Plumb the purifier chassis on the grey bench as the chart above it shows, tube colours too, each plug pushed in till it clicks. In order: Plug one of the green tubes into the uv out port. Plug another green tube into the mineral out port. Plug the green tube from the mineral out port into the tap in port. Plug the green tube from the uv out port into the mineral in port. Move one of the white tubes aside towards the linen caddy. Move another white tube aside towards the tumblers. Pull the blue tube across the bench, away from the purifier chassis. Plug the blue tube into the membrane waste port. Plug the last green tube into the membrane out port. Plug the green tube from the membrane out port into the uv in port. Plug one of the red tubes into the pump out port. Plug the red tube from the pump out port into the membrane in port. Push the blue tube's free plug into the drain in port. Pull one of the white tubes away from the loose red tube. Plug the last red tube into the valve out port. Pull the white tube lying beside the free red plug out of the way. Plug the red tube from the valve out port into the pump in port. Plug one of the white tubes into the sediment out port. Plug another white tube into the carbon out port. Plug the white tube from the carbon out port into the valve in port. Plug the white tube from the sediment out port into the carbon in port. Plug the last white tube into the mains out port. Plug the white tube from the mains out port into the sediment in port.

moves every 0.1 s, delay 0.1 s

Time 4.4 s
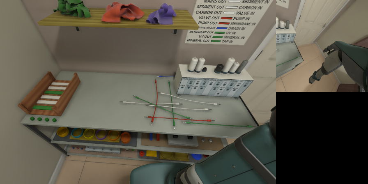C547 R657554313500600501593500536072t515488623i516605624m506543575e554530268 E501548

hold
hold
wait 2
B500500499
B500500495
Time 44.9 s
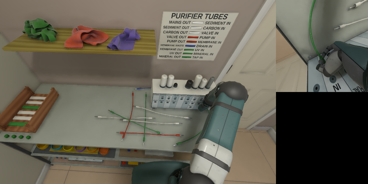C548 R638704399573553542440580504000t519536604i520558608m507544563e585586331 E502548

R504497505
hold
R505499504
R505501503
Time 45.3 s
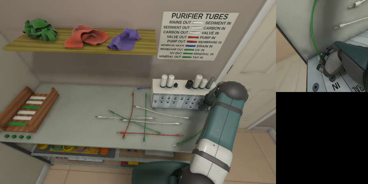C548 R639704399573553542440580504000t518537604i519559608m507545563e586585330 E502548

R504502503
R502502503t503517492i504478485
hold
R499501503
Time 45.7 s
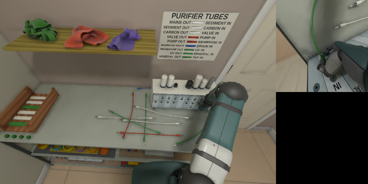C548 R639705399574553542440580504000t517538603i519558608m507545563e586586330 E502548

R498500503
R499498503
R500498504
R501499506
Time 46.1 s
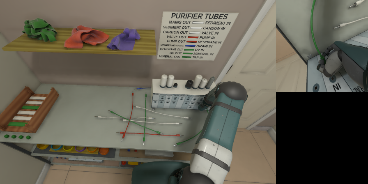C548 R638705399573553542440580504000t518537603i519558608m507545563e585586331 E502548

R502500507
R502499507
R502499507
hold
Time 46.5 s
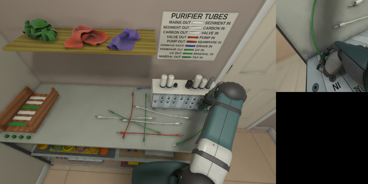C548 R639705401573553542440580504000t518537603i519558608m507545563e585587331 E502548

hold
R501499506
hold
R500499506500500500500t502517493i505479484
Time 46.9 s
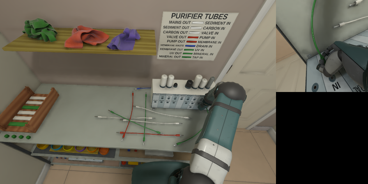C548 R638705401573553542440580504000t519537603i519558608m507545563e585587331 E502548

hold
hold
R501499504
hold
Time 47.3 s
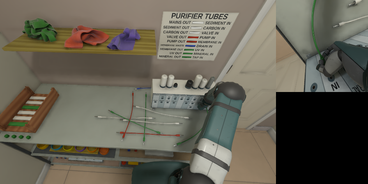C548 R638705401573554542440580503000t519536605i519557607m507545563e585587331 E502548

Rt501518491
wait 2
R501499505
R501499507
R501499508500499500500
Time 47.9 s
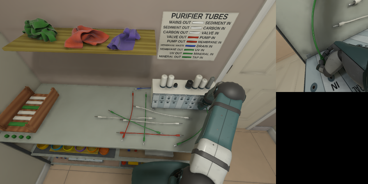C548 R638705402573554542440580503000t519536605i519557607m507545563e585587331 E502548

R501499508
R501499507
R501499507
hold
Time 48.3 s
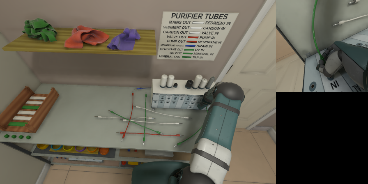C548 R638705403573554542439580503000t519536605i519557607m507545563e585588332 E502548

hold
hold
R501498503501500499500t500510496i502489493
R501498501t500501500i500499500
Rt500498500i500502500
